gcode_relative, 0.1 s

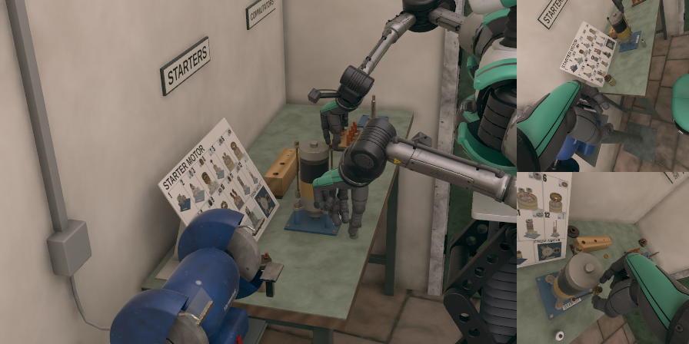R 423 -195 243, 1 0 -100, 61 -79 1, 14, tips 16 27 124, 14 68 127, 6 43 74, -10 41 66, -22 39 59. L 273 371 343, 0 -1 -100, -64 77 -1, 24, tips 15 -27 124, 23 -67 125, 6 -66 125, -10 -41 66, -21 -39 60. Base. Camera 74 1404 956, 29 -85 -44, -95 -30 -5

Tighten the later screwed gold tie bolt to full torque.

T1 G91 G1 X0.0 Y0.0 Z3.0 A0.0 B0.0 C0.0 S12.8
T2 G91 G1 X0.0 Y0.0 Z0.0 A0.0 B0.0 C0.0 S24.6
